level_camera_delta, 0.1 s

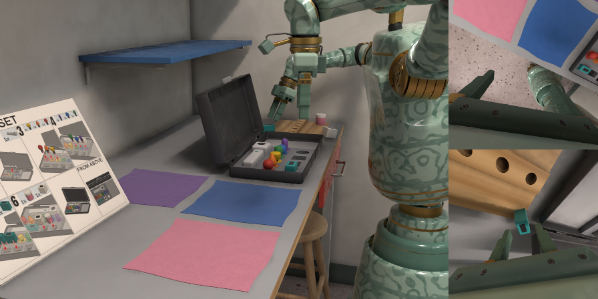R 187 389 1838, -40 91 -13, 31 0 -95, 47. L 169 203 1044, 0 100 0, 11 0 99, 110. Base. Camera 469, 0 27 96, 100 1 0

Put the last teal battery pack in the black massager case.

R500500501501500500500 L500500500 B500500500
